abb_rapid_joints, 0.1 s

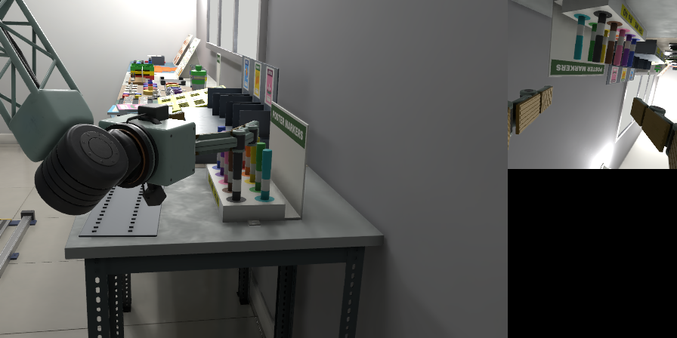R joints 47 81 52 82 99 46, 923 -466 206, 57 82 0, -82 57 0, 140. Torso joints 194. Base. Camera 823 -1379 388, 18 94 -27, 98 -18 4
MoveAbsJ [46.7,81.4,51.7,81.8,98.9,46.3], vmax, fine, tool0;
g_MoveTo 139.7;
Set_torso [193.8];
Set_base [0.0,0.0,0.0];

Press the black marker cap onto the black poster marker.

Stop;
